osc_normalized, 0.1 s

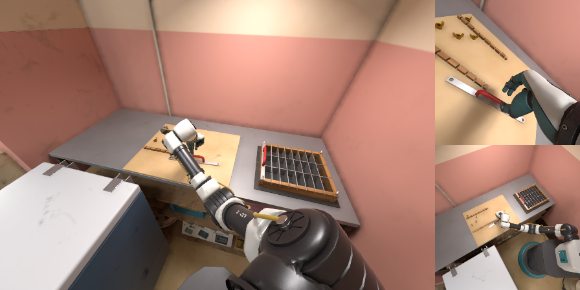R 573 -418 94, 0 0 -100, 58 -82 0, 23, tips 15 28 124, 24 66 126, 7 65 125, -10 40 66, -22 39 60. Base. Head -45 38. Camera 67 -66 630, 53 -56 -64, -71 -70 2

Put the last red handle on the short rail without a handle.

[0.003, 0.006, -0.019, 0.000, 0.000, 0.000, 0.53, 0.000, 0.000, 0.000, 0.000, 0.000, 0.000, 0.000, 0.000, 0.000, 0.000, 0.000, 0.000, 0.000, 0.000, 0.000, 0.000, 0.000, 0.000, 0.000, 0.000]
